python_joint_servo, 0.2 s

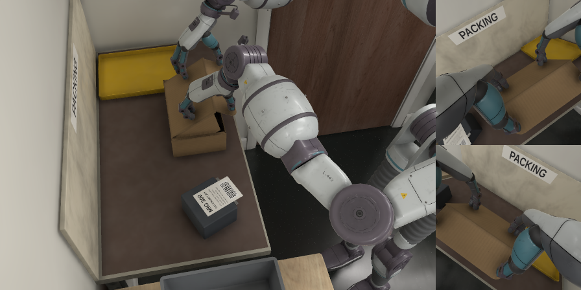R joints -14 52 28 113 61 -74 12, 459 -561 960, -12 17 -98, 99 -10 -14, 97, tips 21 0 153, 30 117 154, 5 119 154. L joints 67 -5 -81 90 35 -80 69, 506 -387 962, -19 -10 -98, -90 41 14, 95, tips 22 0 153, 29 -115 155, 5 -116 154. Torso joints 565. Base. Camera 835 374 1888, -25 -55 -80, -91 42 0
right.servo_j([-0.236, 0.907, 0.481, 1.971, 1.063, -1.286, 0.205])
right.gripper.move(0.097)
right.move_thumb(0.021, 0.000, 0.153)
right.move_index(0.030, 0.117, 0.154)
right.move_middle(0.005, 0.119, 0.154)
left.servo_j([1.164, -0.079, -1.422, 1.568, 0.616, -1.391, 1.206])
left.gripper.move(0.095)
left.move_thumb(0.022, 0.000, 0.153)
left.move_index(0.029, -0.115, 0.155)
left.move_middle(0.005, -0.116, 0.154)
torso.move(0.565)
base.move(0.000, 0.000, 0.000)

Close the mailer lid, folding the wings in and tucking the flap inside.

right.servo_j([-0.233, 0.892, 0.478, 1.991, 1.021, -1.299, 0.290])
right.gripper.move(0.095)
right.move_thumb(0.022, 0.000, 0.153)
right.move_index(0.030, 0.115, 0.154)
right.move_middle(0.006, 0.116, 0.154)
left.servo_j([1.198, -0.088, -1.466, 1.567, 0.620, -1.399, 1.319])
left.move_thumb(0.022, 0.001, 0.153)
left.move_index(0.029, -0.116, 0.154)
